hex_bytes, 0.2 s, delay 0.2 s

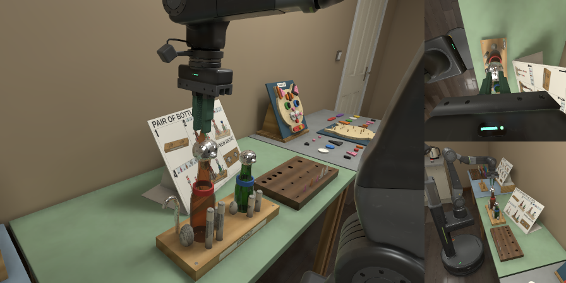R -14 164 531, -1 100 0, -72 -1 69, 14. Base. Camera 483, 2 35 94, 100 -5 0

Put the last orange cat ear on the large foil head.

6477C6836800800800DE9800800800
